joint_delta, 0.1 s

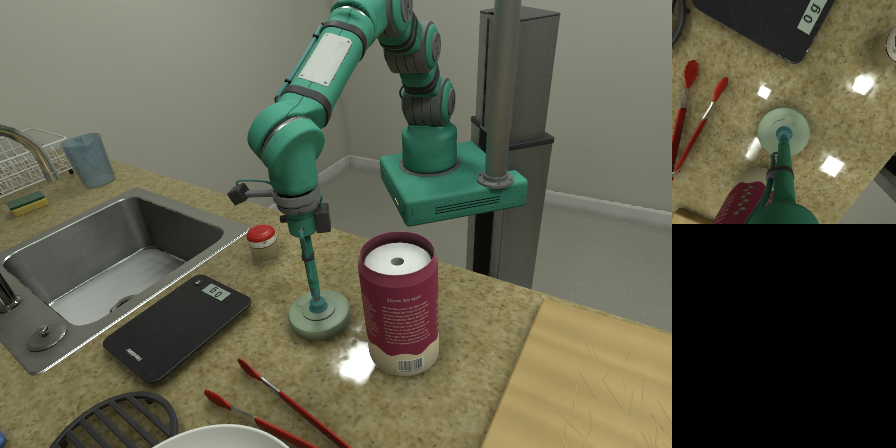R joints -56 36 10 67 -21 77 -140, 432 550 20, 1 3 -100, -12 -99 -3, 0. Torso joints 528. Camera 409 1110 533, -4 -85 -53, -98 13 -13

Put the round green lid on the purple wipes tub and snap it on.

R500492479486482551483500
